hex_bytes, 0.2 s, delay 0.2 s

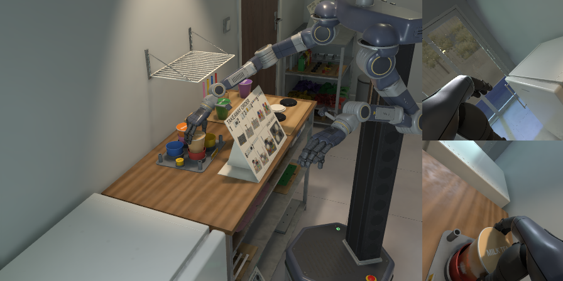R -111 890 1643, -20 98 -6, -64 -18 -75, 80, tips 14 0 125, 24 96 125, 6 93 126, -10 43 56, -22 41 51. L 285 722 1133, -39 87 -32, 67 50 55, 96, tips 15 12 123, 21 -106 124, 4 -106 125, -13 -107 122, -28 -104 102. Base. Camera 1009, -2 48 88, 100 5 0

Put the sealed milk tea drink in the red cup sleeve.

8097F084E800800800549800800800800800800800800800800800800800800800800800800800800800000800800800800800800800800800800800800800800800800800800
